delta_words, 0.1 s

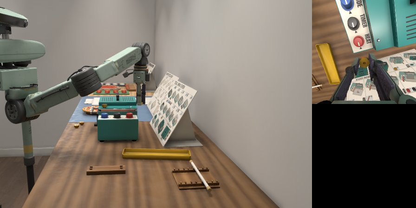R -72 277 1436, 0 100 0, 14 0 99, 24. Base. Camera 473, 0 20 98, 100 -2 0

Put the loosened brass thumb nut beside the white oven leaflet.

R right 17 down 12 near 18 cw 27 close 4 B500500500
